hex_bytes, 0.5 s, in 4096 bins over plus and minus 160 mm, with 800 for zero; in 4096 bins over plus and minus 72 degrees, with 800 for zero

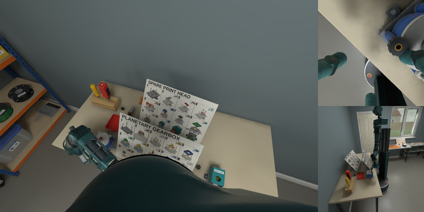R -389 766 227, 0 100 0, 100 0 -3, 83, tips 0 -48 152, 47 27 153, -42 24 152. Base. Camera 861, 0 82 57, 100 0 0

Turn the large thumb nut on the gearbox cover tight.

89E6198008008008007638008008007F27FD7F8800800800800800800
